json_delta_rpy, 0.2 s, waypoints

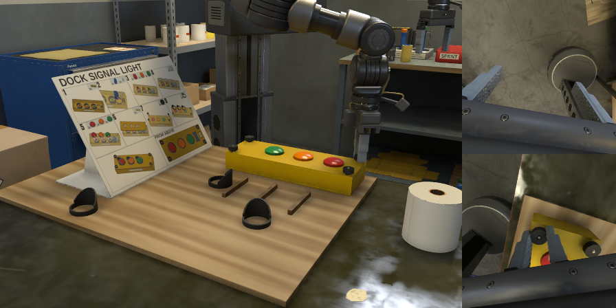R 559 -31 78, 0 0 -100, 89 -46 0, 23. L 321 462 284, 0 0 -100, 0 -100 0, 110. Base. Camera 1330 -778 458, -84 42 -34, 45 89 0

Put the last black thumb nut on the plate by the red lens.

{"right": {"position": {"x": 0.0, "y": 0.3, "z": -2.1}, "rotation": {"roll": 0.0, "pitch": 0.0, "yaw": -31.5}, "grip": 0.13}, "left": {"position": {"x": 0.5, "y": 0.5, "z": 0.0}}}
